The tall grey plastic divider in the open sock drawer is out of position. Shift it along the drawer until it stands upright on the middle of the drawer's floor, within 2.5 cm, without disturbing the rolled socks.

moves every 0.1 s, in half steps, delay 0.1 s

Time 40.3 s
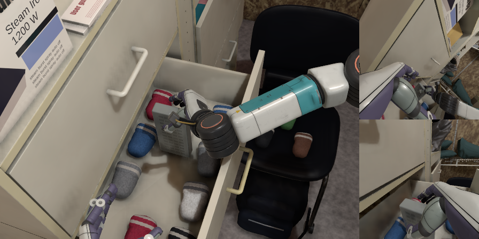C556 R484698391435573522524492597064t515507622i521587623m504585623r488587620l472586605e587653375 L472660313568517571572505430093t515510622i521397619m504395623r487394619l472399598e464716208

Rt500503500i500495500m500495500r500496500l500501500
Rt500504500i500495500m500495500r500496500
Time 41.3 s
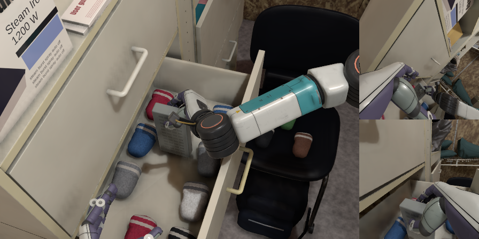C556 R484698391435573522524492597038t515517622i521571623m504569623r488572620l472580607e587654375 L472660313568517571572505430093t515510622i521397619m504395623r487394619l472399598e464716208

Rt500505500i500495500m500495500r500494500l500495501
Rt500505500i500495500m500495500r500494500l500494500
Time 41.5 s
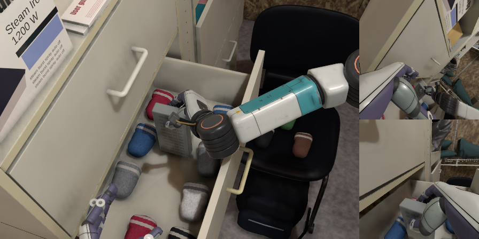C556 R484699391435573522524492597033t515519622i521568623m504566623r488569620l472577607e587654375 L472660313568517571572505430093t515510622i521397619m504395623r487394619l472399598e464716208

Rt500506500i500494500m500495500r500494500l500495500
Rt500504499i500498499m500499499r500494500l500495500
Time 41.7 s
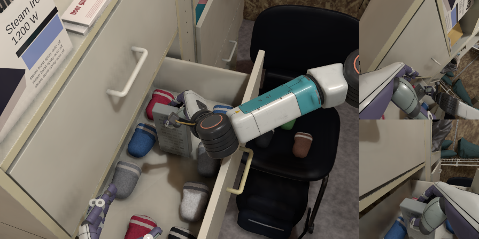C556 R484699391435573522524492597029t515521622i521566623m504564623r488566620l472575608e587654375 L472660313568517571572505430093t515510622i521397619m504395623r487394619l472399598e464716207

Rt501511497i500495499m500498498l500494500
Rt501517495i500493498m500497498l501491500
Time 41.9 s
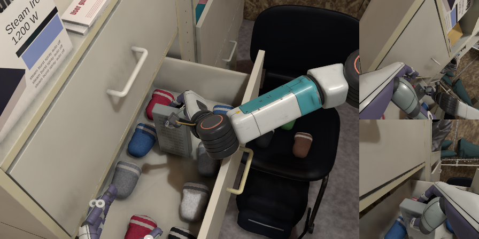C556 R484699391435573522524492597027t515522623i521564623m504563623r488561620l472570608e587654375 L472660313568517571572505431093t515510622i521397619m504395623r487394619l472399598e464716207

Rt501519495i499491498m500495499r500496499l501492500
Rt501518495i499489498m500494499r500495498l500494500
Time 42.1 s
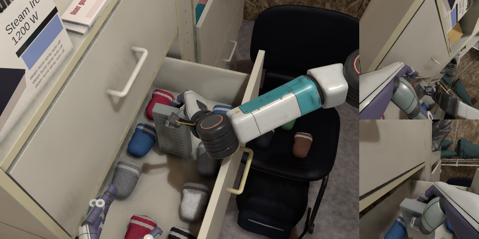C556 R484699391435573522524492597026t516523622i521565623m504563623r488561620l472565608e587654375 L472660313568517571572505431093t515510622i521397619m504395623r487394619l472399598e464716207

Rm500494498l500497500
R503496500
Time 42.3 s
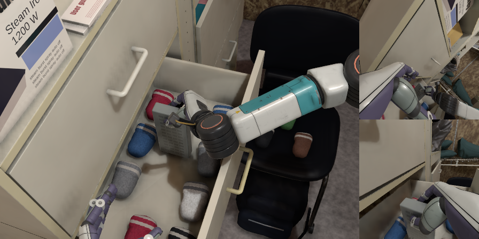C556 R484699391435573522524492597025t516524622i521565623m504563623r487560620l473562608e587654375 L472660313568517571572505430093t515510622i521397619m504395623r487394619l472399598e464716208

R500492500r501497499 L500500500
R500488500
